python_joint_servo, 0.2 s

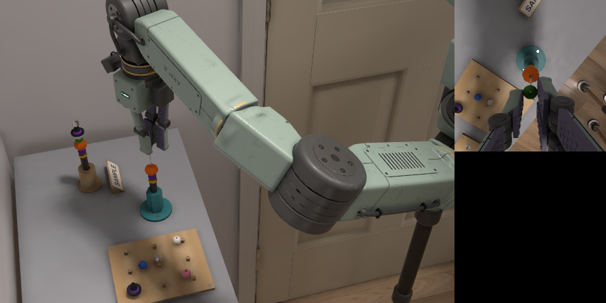R joints -11 113 78 89 67 102 -14, 635 -311 177, 0 0 -100, -93 -37 0, 13. Torso joints 571. Base. Camera 930 478 914, -36 -64 -68, -87 49 0
arm.servo_j([-0.195, 1.965, 1.353, 1.545, 1.175, 1.783, -0.246])
arm.gripper.move(0.013)
torso.move(0.571)
base.move(0.000, 0.000, 0.000)

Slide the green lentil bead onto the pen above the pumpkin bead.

arm.servo_j([-0.195, 1.959, 1.357, 1.552, 1.180, 1.777, -0.248])
arm.gripper.move(0.009)
